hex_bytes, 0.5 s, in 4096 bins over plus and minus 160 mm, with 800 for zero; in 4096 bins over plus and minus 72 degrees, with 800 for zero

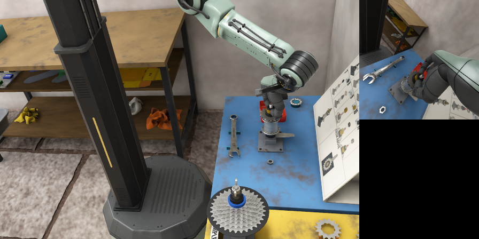R 183 730 903, -1 100 4, -14 -4 99, 10, tips 22 36 127, 25 76 131, 8 54 76, -13 52 67. Base. Camera 1679, -9 62 78, 99 14 0

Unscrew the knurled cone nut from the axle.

8017F78098037F98D1E777E06E58807DE9328BF800800800800800800800800800
